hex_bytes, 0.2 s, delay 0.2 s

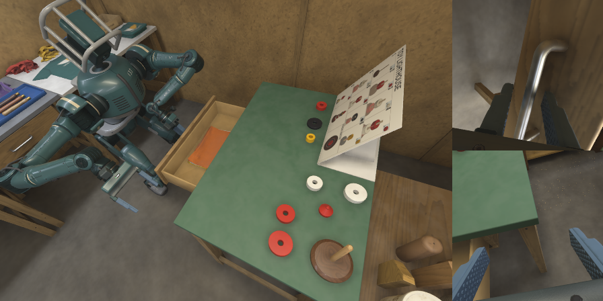R -354 613 299, 67 65 -36, -47 0 -89, 94. L -325 805 740, 63 71 -32, 63 -71 -33, 34. Base. Camera 1506, -10 79 60, 99 13 0

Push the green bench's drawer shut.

80080080080080080025B800800800800800800B0C800800800
